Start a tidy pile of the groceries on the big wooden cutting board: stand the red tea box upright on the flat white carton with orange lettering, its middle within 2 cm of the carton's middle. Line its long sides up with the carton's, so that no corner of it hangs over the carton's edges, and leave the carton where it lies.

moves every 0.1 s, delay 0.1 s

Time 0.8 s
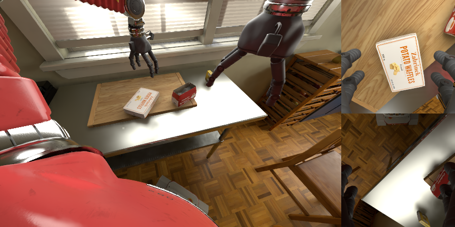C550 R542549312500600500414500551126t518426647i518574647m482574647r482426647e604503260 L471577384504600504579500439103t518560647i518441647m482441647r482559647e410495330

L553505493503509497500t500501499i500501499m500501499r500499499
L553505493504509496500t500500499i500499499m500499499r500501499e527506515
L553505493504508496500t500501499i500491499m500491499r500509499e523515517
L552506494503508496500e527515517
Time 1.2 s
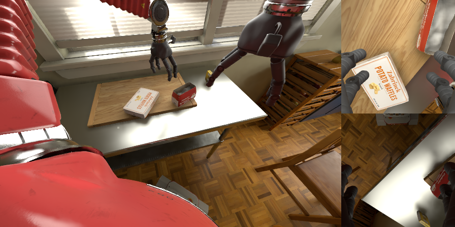C550 R542549312500600500414500551126t518426647i518574647m482574647r482426647e604503260 L494580382508599508571500429098t518559647i518445647m482445647r482555647e422496337

L552508494503508497500e534508513
R500498499 L550509494503507497500e533510512
L541509494502505497500e526515512
L529508496501503498500
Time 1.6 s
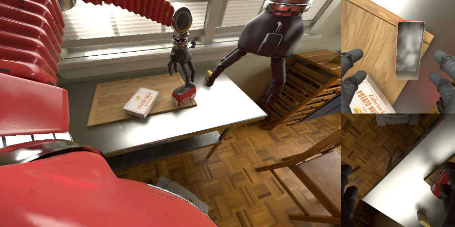C550 R542549312500600500414500551126t518426647i518574647m482574647r482426647e604503260 L515584379512599510563500423100t518558647i518442647m482442647r482558647e436501342

L516505497
L506501498
hold
hold
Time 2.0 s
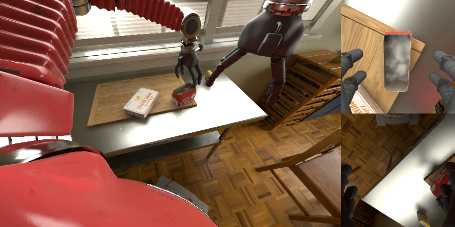C550 R542549312500600500414500551126t518426647i518574647m482574647r482426647e604503260 L520586379513599510563500422100t518558647i518442647m482442647r482558647e440502343

hold
hold
hold
L499497499
hold
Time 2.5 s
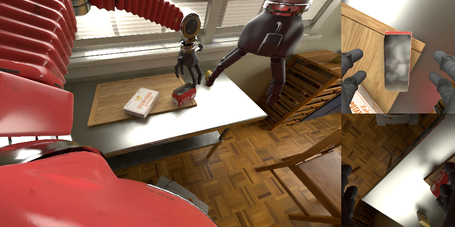C550 R542549312500600500414500551126t518426647i518574647m482574647r482426647e604503260 L520586379513599511563500422100t518558647i518442647m482442647r482558647e439502343

hold
hold
L497506497t500499500i500502500m500502500r500498500
L495516496t500494500i500506501m500506501r500494501
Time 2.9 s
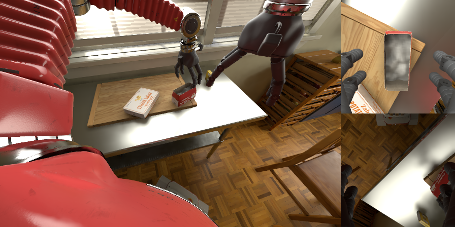C550 R542549312500600500414500551126t518426647i518574647m482574647r482426647e604503260 L520586379514599511563500422100t518558647i518442647m482442647r482558647e439502343

L493529495t500498500i500501500m500501500r500499500
L493538495501501500500t500497500i500502500m500502500r500498500
L494542496i500503499m500503499r500497499
L497538496t500498500e505519508
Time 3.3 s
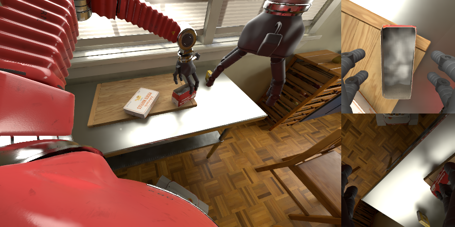C550 R542549312500600500414500551126t518426647i518574647m482574647r482426647e604503260 L517598377513599511562500422093t518554647i518445647m482445647r482555647e439505344

L498529498t500497500i500504500m500504500r500496500e504515506
L499520498i500499500m500501500r500496500e503511504
L500509498t500497499
L500502498
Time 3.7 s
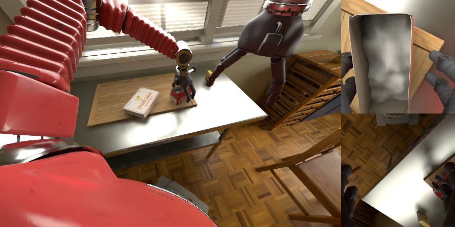C550 R542549312500600500414500551126t518426647i518574647m482574647r482426647e604503260 L516612376513598511562501422089t518551647i518445646m482446646r482550647e441511347

Lt500501500i500504501m500504501r500497500
Lt500494501i500515501m500516501r500487500
Lt500484500i500529499m500529499r500474497
Lt500475497i500541494m500541494r500463492
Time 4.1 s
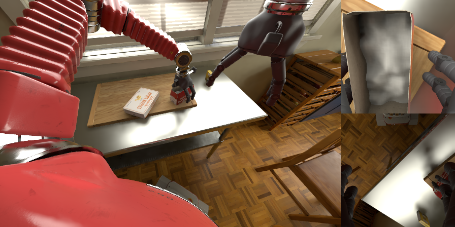C550 R542549312500600500414500551126t518426647i518574647m482574647r482426647e604503260 L516612377513598511562501422080t518546647i518451647m482452647r482541647e441511347

Lt500505500i500496500m500495500r500512501
Lt500513500i500490500m500490500r500515501
Lt500514500i500488499m500488499r500516500
Lt500505499i500494499m500494499r500507499
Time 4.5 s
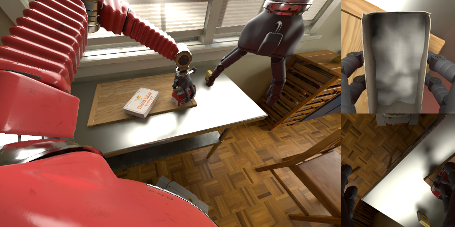C550 R542549312500600500414500551126t518426647i518574647m482574647r482426647e604503260 L516612376513598511562500422072t518544647i518456647m482456647r482543647e441511347

Lt500498500i500502500m500502500r500499500
L499499501t500493500i500505500m500505500r500495500
L498499502i500505500m500505500r500495500
Li500505500m500505500r500495500
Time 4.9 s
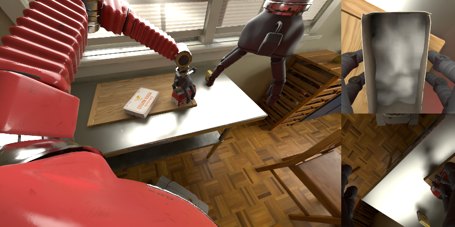C550 R542549312500600500414500551126t518426647i518574647m482574647r482426647e604503260 L516612377513598511562501421076t518545647i518454647m482454647r482548647e441512347

Li500505500m500505500r500495500
L499499499i500505500m500505500r500495500
Lt500496500i500505500m500505500r500495500
Lt500495500i500505500m500505500r500495500
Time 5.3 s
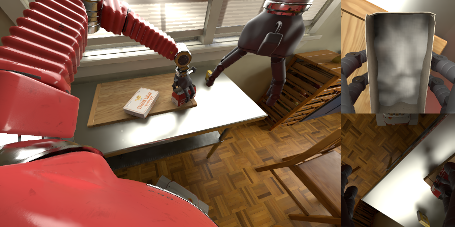C550 R542549312500600500414500551126t518426647i518574647m482574647r482426647e604503260 L516612377513598511562500422068t518543646i518459646m482459646r482542647e441512347

Lt500495500i500505500m500505500r500501500
Lt500499500i500502500m500502500r500498500
Lt500494499i500509499m500509499r500490499
Lt500488498i500517497m500517497r500482497
L500497499t500484498i500521496m500522496r500478496
L499490499m500521496
L498480499t500486498i500520496
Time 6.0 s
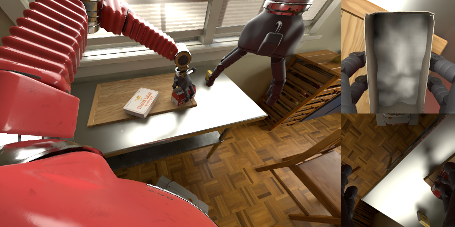C550 R542549312500600500414500551126t518426647i518574647m482574647r482426647e604503260 L516612377513598511562501422060t518539646i518463646m482463646r482539646e441511347

L492468498500498500500
L485460496500496500500
L472461494500492500500
L461467492500489500500
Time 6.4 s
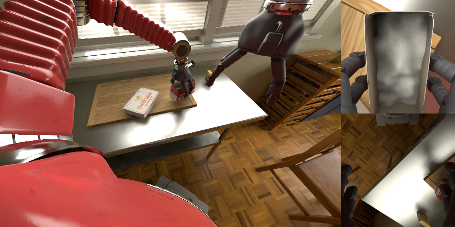C550 R542549312500600500414500551126t518426647i518574647m482574647r482426647e604503260 L511599376513598512565501424059t518539646i518463646m482463646r482539646e432504343

L453477491499486500500
L451486490499485500500e454497484
L450492490500485500500e453502483
L449496490500485500500e454506482
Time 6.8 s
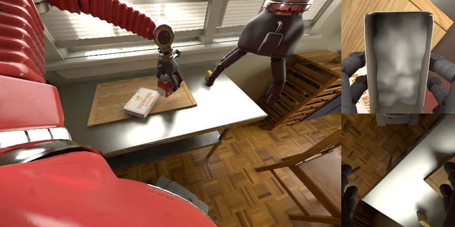C550 R542549312500600500414500551126t518426647i518574647m482574647r482426647e604503260 L492591373511598514579500439059t518539646i518463646m482463646r482539646e412501336

L448499490500485501500e455511481
L448503490500485501500
L451507490500487501500
L456510491500490501500
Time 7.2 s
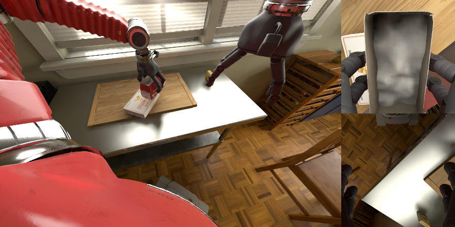C550 R542549312500600500414500551126t518426647i518574647m482574647r482426647e604503260 L472591370508598516589500455059t518539646i518463646m482463646r482539646e397506329

L467512493499493501500
L479511496
L490506498500499501500
hold
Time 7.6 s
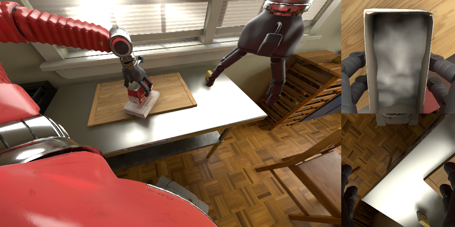C550 R542549312500600500414500551126t518426647i518574647m482574647r482426647e604503260 L458597367507598516594500465059t518539646i518463646m482463646r482539646e383516322

hold
hold
L500504499
L500510499
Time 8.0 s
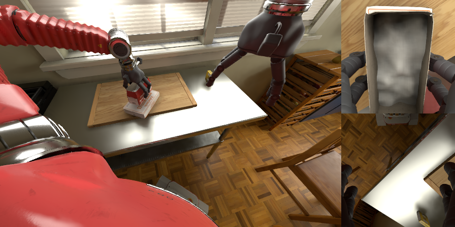C550 R542549312500600500414500551126t518426647i518574647m482574647r482426647e604503260 L458597367506598516594500465059t518539646i518463646m482463646r482539646e383516323

L499512499
L499510499
L500507499
L500504499
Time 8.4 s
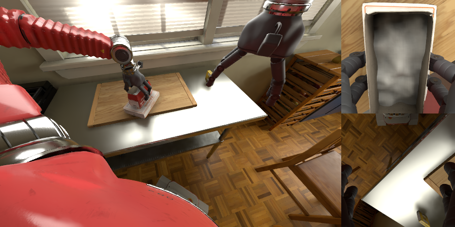C550 R542549312500600500414500551126t518426647i518574647m482574647r482426647e604503260 L457603367506599516594500465059t518539646i518463646m482463646r482539646e384517324

L500501499
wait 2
Lt500493499i500510499m500510499r500490499
Lt500499500i500500501m500500501r500499500
Lt500501500i500499500m500499500r500501500
L500498500
L499491500t500501500i500500499m500500499r500501500
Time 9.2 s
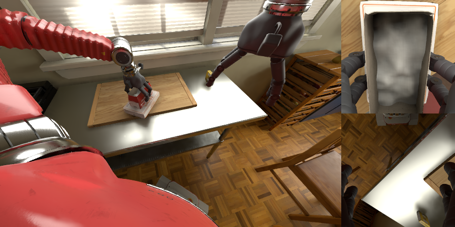C550 R542549312500600500414500551126t518426647i518574647m482574647r482426647e604503260 L458603367506598516594500465064t518540647i518461647m482461647r482541646e384517324

L499481499
L499467496t500504500i500496500m500496500r500504500
L498457494t500509500i500490500m500490500r500508500
L497451490t500511500i500487500m500488500r500510500
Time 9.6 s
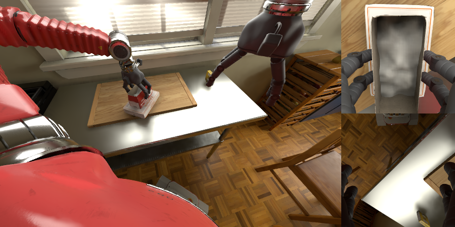C550 R542549312500600500414500551126t518426647i518574647m482574647r482426647e604503260 L457596366506598516594500465066t518542647i518460646m482460646r482542647e383516322

L495451487t500510500i500488500m500488500r500511500e490501488
L494451484t500509500i500489500m500489500r500511500
L493458483t500510500i500490500m500489500r500511500
L494467485i500492500m500491500r500508500
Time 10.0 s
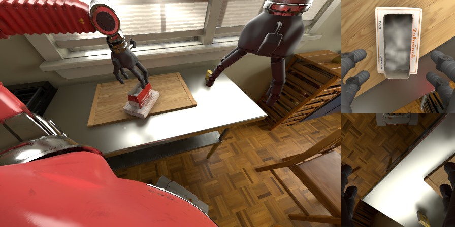C550 R542549312500600500414500551126t518426647i518574647m482574647r482426647e604503260 L455574360506598517594500465097t518557647i518444647m482444647r482557647e377517315

L496478488m500495500
L498488493
L499495498
hold
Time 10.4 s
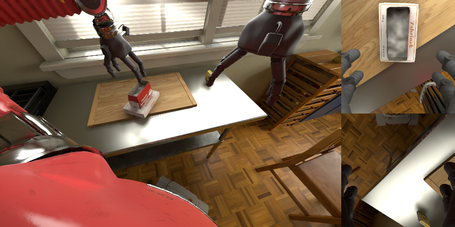C550 R542549312500600500414500551126t518426647i518574647m482574647r482426647e604503260 L454566356506598517594500465109t518562647i518438647m482437647r482563647e376516314

hold
hold
hold
hold
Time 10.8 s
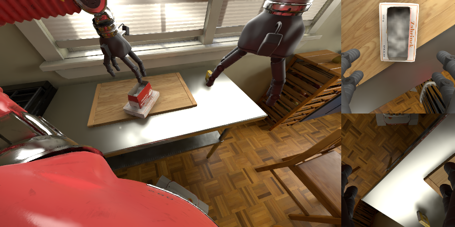C550 R542549312500600500414500551126t518426647i518574647m482574647r482426647e604503260 L454566357506598516594500465109t518563647i518438647m482437647r482563647e376516314

hold
hold
hold
hold
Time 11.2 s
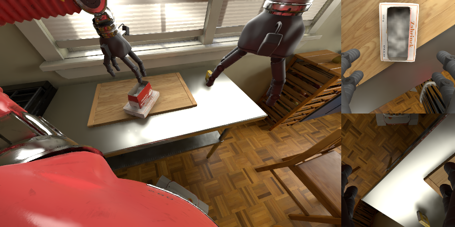C550 R542549312500600500414500551126t518426647i518574647m482574647r482426647e604503260 L454566357506598516594500465109t518563647i518438647m482437647r482563647e376516314

hold
hold
hold
hold
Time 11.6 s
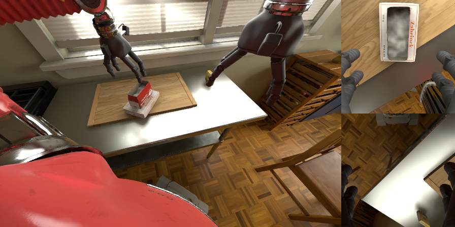C550 R542549312500600500414500551126t518426647i518574647m482574647r482426647e604503260 L454566357506598516594500465109t518563647i518438647m482437647r482563647e376516314

done
